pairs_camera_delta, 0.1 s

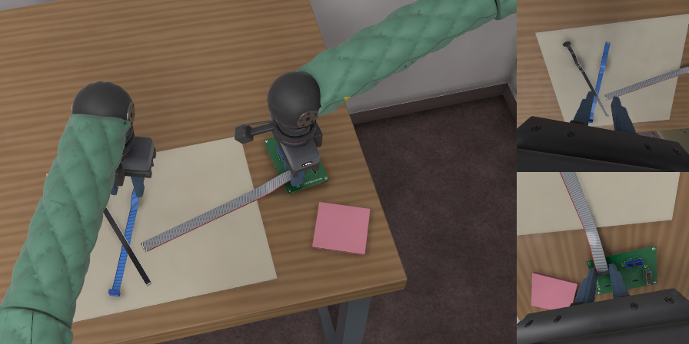R 62 0 1515, 2 54 84, -35 -79 51, 24. L -215 25 1406, 3 53 84, 99 8 -9, 32. Camera 1308, -2 -54 -84

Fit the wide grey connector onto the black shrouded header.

R: position x=+0 y=-1 z=-1 grip=+20 | L: position x=+0 y=+0 z=+0
